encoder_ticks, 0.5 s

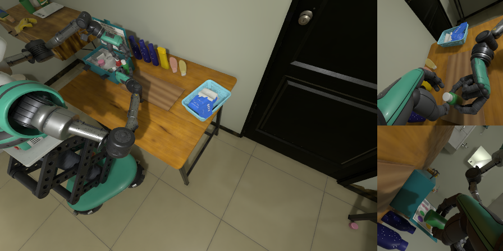R joints 30 62 -40 107 -16 32 -18, 545 -131 855, 89 46 0, -46 89 0, 27, tips 15 26 124, 23 68 125, 6 69 124, -10 43 56, -22 42 51. L joints 84 7 -58 79 66 -78 0, 554 -125 929, -3 -1 -100, -47 88 1, 36, tips 15 -22 124, 23 -73 125, 6 -72 125, -10 -40 66, -22 -39 60. Torso joints 172. Base. Camera 31 -874 1528, 42 30 -86, 47 -88 -7
2386,2752,1595,3266,1864,2413,1838,27,15,26,124,23,68,125,6,69,124,-10,43,56,-22,42,51,3001,2125,1393,2951,2794,1165,2049,36,15,-22,124,23,-73,125,6,-72,125,-10,-40,66,-22,-39,60,172,0,0,2048

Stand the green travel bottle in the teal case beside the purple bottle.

2386,2753,1595,3266,1864,2412,1838,12,16,49,117,22,57,122,6,59,121,-11,42,56,-22,41,51,2986,2124,1393,2938,2795,1179,2038,36,15,-22,124,23,-73,125,6,-73,125,-10,-40,66,-21,-39,59,172,0,0,2048
